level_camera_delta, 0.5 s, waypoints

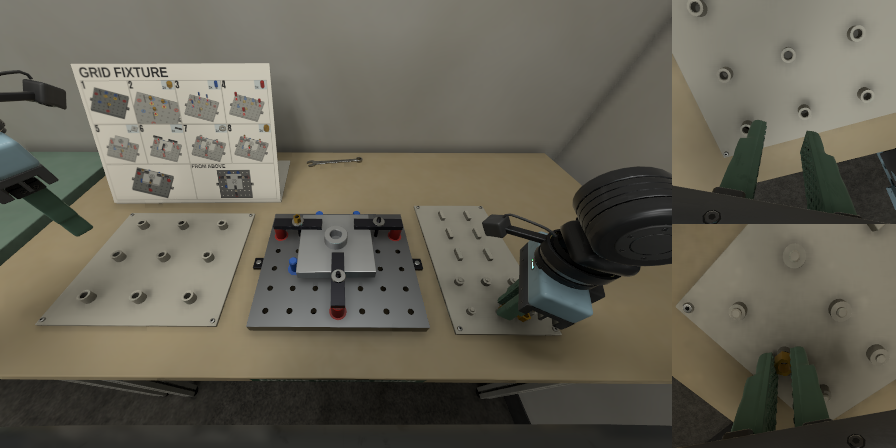R 278 359 144, 0 100 -1, 50 1 87, 12. L -366 226 210, 0 100 0, 86 0 -50, 29. Base. Head 0 48. Camera 385, 0 74 67, 100 0 0

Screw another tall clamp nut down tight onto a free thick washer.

R491431509500457500488 L501500500500499499500 B500500500 E499500
